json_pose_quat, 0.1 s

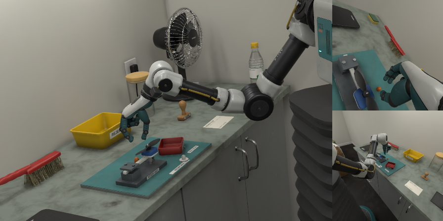R 576 -335 111, 1 -1 -100, 98 -21 1, 25, tips 16 27 124, 23 67 125, 6 67 125, -10 40 66, -21 39 60. Base. Camera 709 1344 742, -13 -94 -31, -97 18 -14
{"arm": {"position": [0.576, -0.335, 0.111], "rotation": [0.006, 0.779, 0.627, 0.000], "gripper": 0.025, "thumb": [0.016, 0.027, 0.124], "index": [0.023, 0.067, 0.125], "middle": [0.006, 0.067, 0.125], "ring": [-0.010, 0.040, 0.066], "little": [-0.021, 0.039, 0.060]}, "base": [0.000, 0.000, 0.000]}

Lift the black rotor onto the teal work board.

{"arm": {"position": [0.569, -0.322, 0.119], "rotation": [0.001, 0.826, 0.564, 0.001], "thumb": [0.015, 0.027, 0.124], "index": [0.024, 0.067, 0.125], "middle": [0.006, 0.068, 0.125]}}
